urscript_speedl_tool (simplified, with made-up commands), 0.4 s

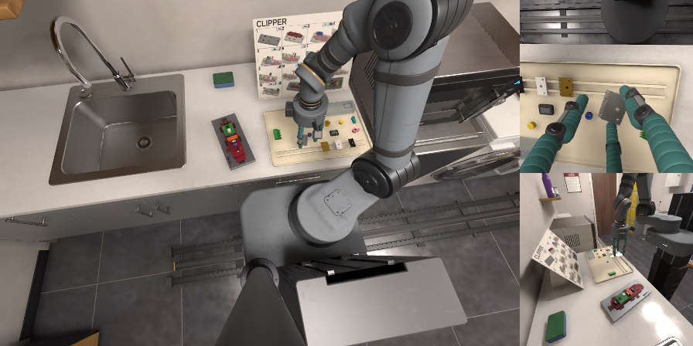R 170 664 397, 14 99 -1, -61 8 -79, 54. Base. Camera 767, 0 93 36, 100 0 0

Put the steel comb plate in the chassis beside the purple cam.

speedl(in_tool([-0.176, 0.189, -0.053, -0.13, 0.08, 1.14]), a=5)
rq_move(167)
set_base([0.000, 0.000, 0.000])
